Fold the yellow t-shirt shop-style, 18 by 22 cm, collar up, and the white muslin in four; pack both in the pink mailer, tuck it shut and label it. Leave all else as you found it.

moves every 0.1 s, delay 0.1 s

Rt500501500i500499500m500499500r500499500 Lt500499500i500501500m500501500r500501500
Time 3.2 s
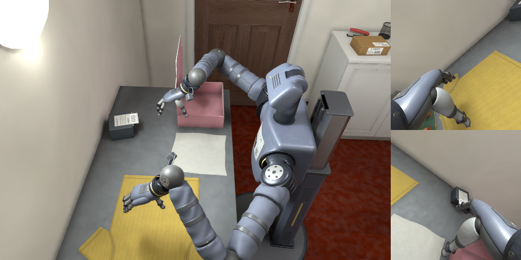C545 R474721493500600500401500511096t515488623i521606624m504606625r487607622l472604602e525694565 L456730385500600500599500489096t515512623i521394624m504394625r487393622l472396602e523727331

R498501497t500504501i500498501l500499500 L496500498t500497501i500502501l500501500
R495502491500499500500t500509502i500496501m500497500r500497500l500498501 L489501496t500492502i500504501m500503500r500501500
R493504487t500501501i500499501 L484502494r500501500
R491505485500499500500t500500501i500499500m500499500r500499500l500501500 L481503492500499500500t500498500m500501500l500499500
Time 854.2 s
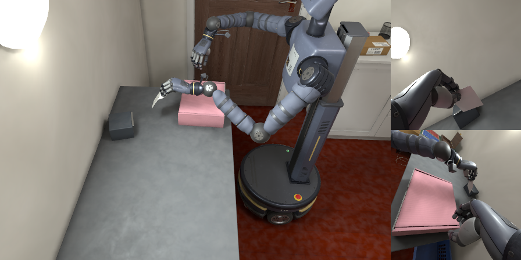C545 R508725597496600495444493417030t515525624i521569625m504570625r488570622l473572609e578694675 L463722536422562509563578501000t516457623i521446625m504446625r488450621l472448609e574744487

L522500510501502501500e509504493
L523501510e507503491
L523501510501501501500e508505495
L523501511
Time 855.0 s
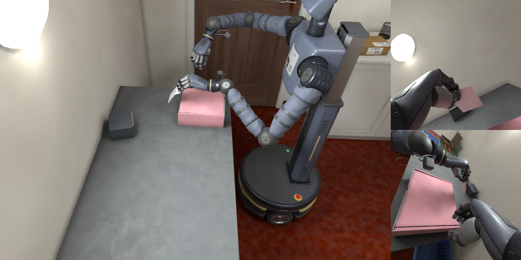C545 R509725597496600495444493417030t515525624i521569625m504570625r488570622l473572609e578694675 L483723546421560513561580501000t516457623i521446625m504446625r488450621l472448609e584750487

L521502510501501501500e507502496
L520502510501501501500e504501493
L520502510e506502497
L520502510501501500500
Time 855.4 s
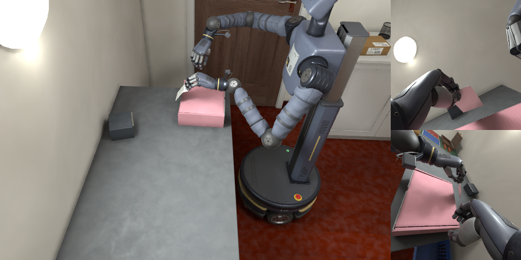C545 R509725597496600495444493417030t515525624i521569625m504570625r488570622l473572609e578694675 L492723551420558515559581501000t516457623i521446625m504446625r488450621l472448609e588752486

L520502510501502501500
L520502509
L519501509e505502499
L518502509501501500500e499499494
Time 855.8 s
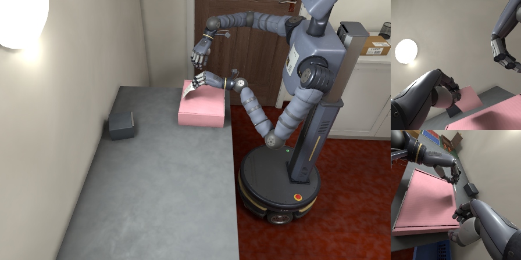C545 R509725597496600495444493417030t515525624i521569625m504570625r488570622l473572609e578694675 L501724555420557517558581501000t516457623i521446625m504446625r488450621l472448609e593754487

L517502508501501501500e502501496
L516502508e507503501
L515501507
L509500504501500500500
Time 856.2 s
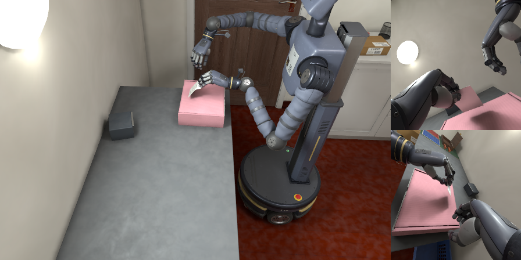C545 R508725597496600495444493417030t515525624i521569625m504570625r488570622l473572609e578694675 L508725559420557518558582501000t516457623i521446625m504446625r488450621l472448609e595755486

L503501502
hold
hold
L500502498
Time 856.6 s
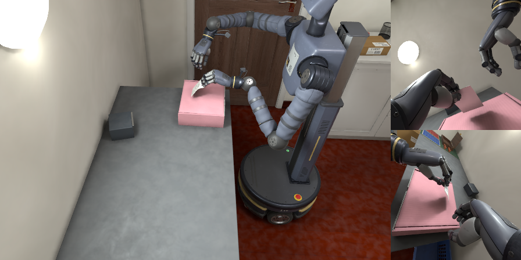C545 R508725597496600495444493417030t515525624i521569625m504570625r488570622l473572609e578694675 L511725560420557519558582502000t516457623i521446625m504446625r488450621l472448609e596755487

L500503496500499501500
L500504496
L500505496500499500500
L500506497
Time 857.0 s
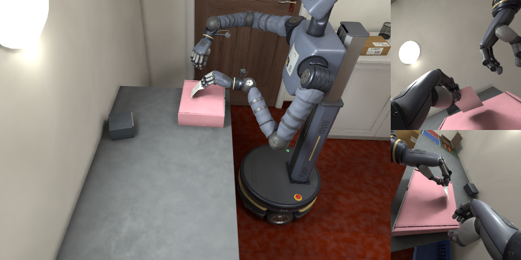C545 R509725597496600495444493417030t515525624i521569625m504570625r488570622l473572609e578694675 L511726559419556518557582502000t516457623i521446625m504446625r488450621l472448609e597755486

L501506498500499500500
L502506499
L503506499
L504505499i499507497m500503499
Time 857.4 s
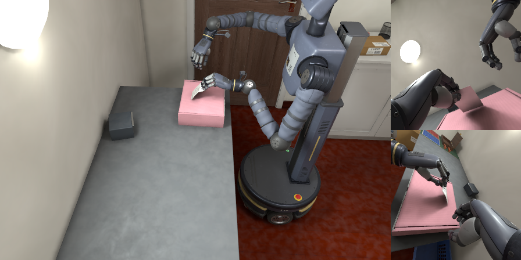C545 R508725597496600495444493417030t515525624i521569625m504570625r488570622l473572609e578694675 L511729558419556517557582503000t516457623i521446625m504446625r488450621l472448609e599756485

L506504500
L507504500
L507504499
L506504499
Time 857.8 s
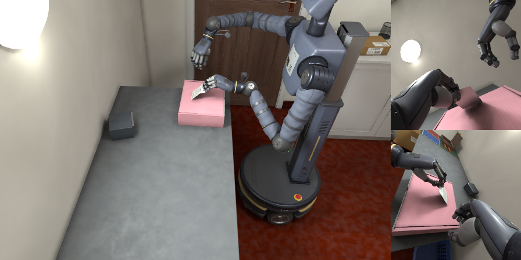C545 R508725597496600495444493417030t515525624i521569625m504570625r488570622l473572609e578694675 L513731558419556517557582503000t515457623i520446625m504445625r488450621l472448609e602757485

L505505500
L505506500
L505506500
L504506500e502500496
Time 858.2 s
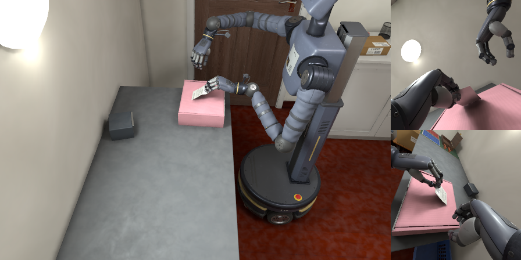C545 R508725597496600495444493417030t515525624i521569625m504570625r488570622l473572609e578694675 L516733558419556517557582503000t515457623i520446625m504445625r488450621l472448609e605757484

L504507499
L503507499
L503506500
L503506500
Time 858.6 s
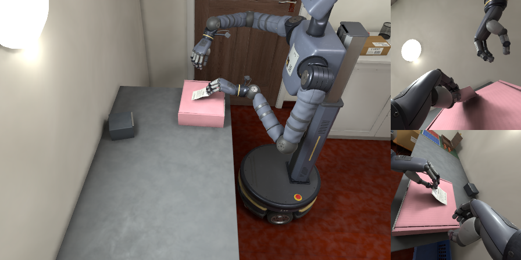C545 R508725597496600495444493417030t515525624i521569625m504570625r488570622l473572609e578694675 L517736558419556517557582503000t515457623i520446624m504445625r488450621l472448609e606757482

L503506500
L503506500
L502506500
L501506500
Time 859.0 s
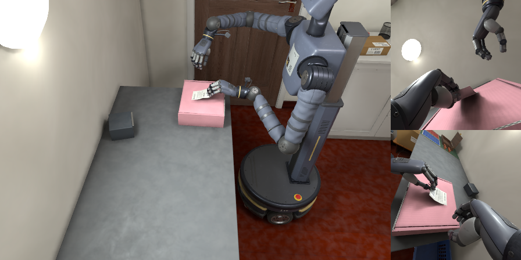C545 R508725597496600495444493417030t515525624i521569625m504570625r488570622l473572609e578694675 L519739558419556517557582503000t515457623i520446624m504445625r488450621l472448609e608757482

L501505500
L501503499
hold
hold
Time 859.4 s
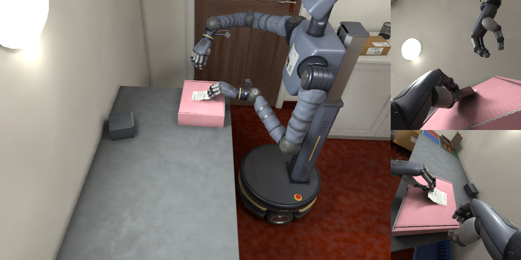C545 R508725597496600495444493417030t515525624i521569625m504570625r488570622l473572609e578694675 L519741558419556517557582503000t515457623i520446624m504445625r488450621l472448609e610757482

hold
R498502494501498499500t500499500r500501500l500501500
R496504488501496498500t500498500i500501500m500501500r500502500l500502500
R495504485501495498500
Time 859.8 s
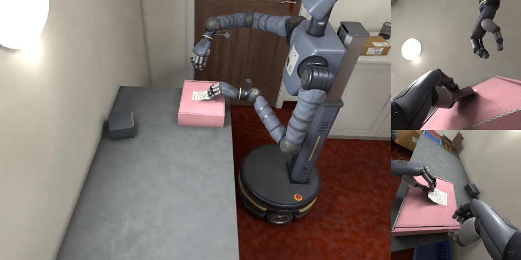C545 R508725596497600495446494416030t515524624i521569625m504570625r488570622l473572609e577695674 L519741558419556517557582503000t515457623i520446624m504445625r488450621l472448609e610757481

R495504485501494498500t500498500i500502500m500502500r500502500
R496505485502494497500
R495506484502494497500t500498500i500502500m500502500r500502500l500502500
R495506483501494497500
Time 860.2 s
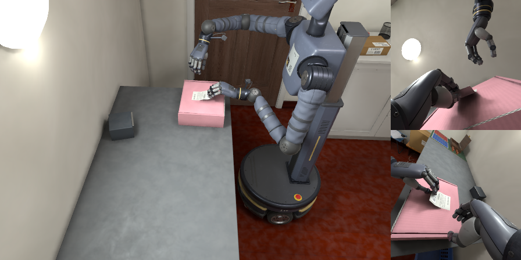C545 R506728589501600498453498412034t515522624i521571625m504572625r488572622l473574609e571696668 L519741558419556517557582503000t515457623i520446624m504445625r488450621l472448609e610757481

R495506482501494497500t500498500i500502500m500502500 L500500500
R495506482502494497500
R495507483502494498500r500501500l499501500
R496508483502493498500i500501500m500501500
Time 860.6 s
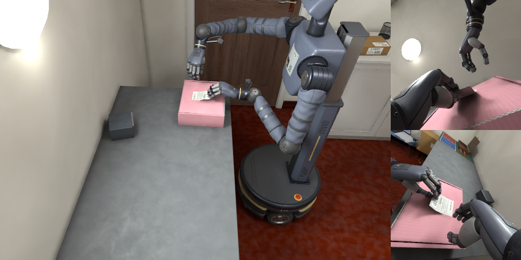C545 R504730582506600500462502408038t515520624i521573625m504574625r488574622l473575609e564696660 L519741558419556517557582503000t515457623i520446624m504445625r488450621l472448609e610758482

R496509483501493497500
R496510483501494497500l500501500
R498511485502494497500
R499511486502494498500
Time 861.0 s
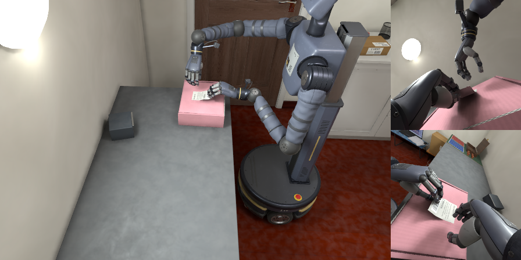C545 R503735574510599503471506404039t515520624i521574625m504574625r488575622l472577609e559698652 L519741558419556517557582503000t515457623i520446624m504445625r488450621l472448609e610758482

R499511486501494498500
R500512487501495498500
R501512489501496498500
R502512492501496498500
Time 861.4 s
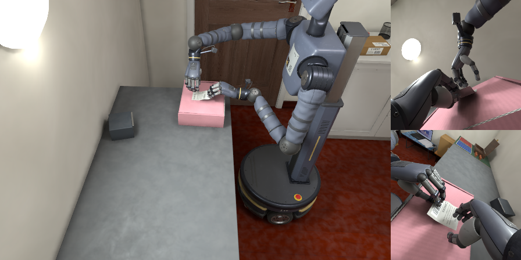C545 R503740569513599507480509402039t515520624i521574625m504574625r488575622l472577609e555699644 L519741558419556517557582503000t515457623i520446624m504445625r488450621l472448609e610758482

R503512494501497499500
hold
R501502499500499500500
hold
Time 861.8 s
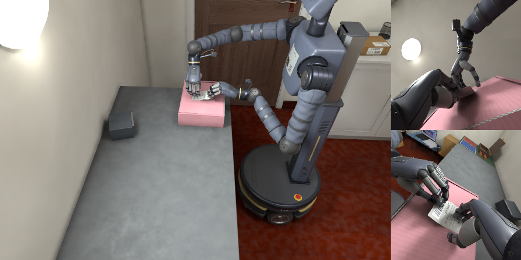C545 R503744567514599508483510402039t515520624i521574625m504574625r488575622l472577609e554701641 L519741558419556517557582503000t515457623i520446624m504445625r488450621l472448609e610758482

hold
hold
R500503500
R500505501
R501505500
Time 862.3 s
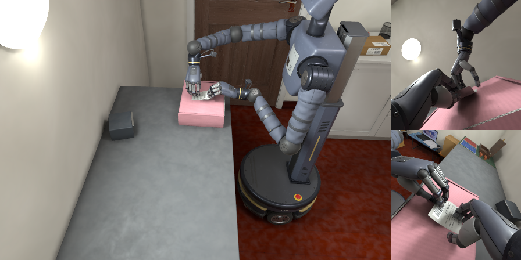C545 R503744567514599508484510402039t515520624i521574625m504574625r488575622l472577609e554701641 L519741558419556517557582503000t515457623i520446625m504445625r488450621l472448609e610757482

R500505501 Lt499494497m501504498
R500505501m500501501
hold
Rm500502502r499501500
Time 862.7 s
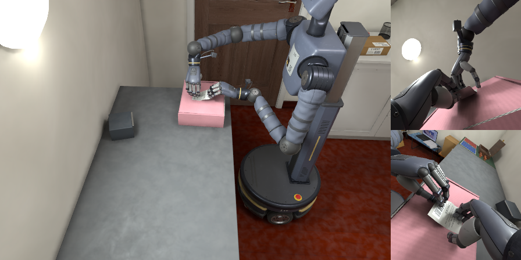C545 R503745566514599507484510402039t515520624i521574625m504573624r488574622l472577609e555702641 L519741558419556517557582503000t515457623i520446624m504446625r488450621l472448609e610757482

hold
hold
Rm500503502
hold
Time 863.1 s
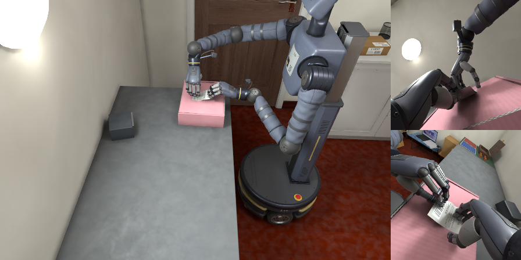C545 R503745566514599507484509402038t515520624i521574625m504573624r487575622l472577609e555702641 L519741558419556517557582503000t515457623i520446624m505446625r488450621l472448609e610757482

Rm500504503
hold
Rm499505503
R501506502 Lt500494498i500504498m500502499
Lt500498500i500501500m500501500
Rm500506502 Lt500501500i500499500m500499500r500499500l500499500
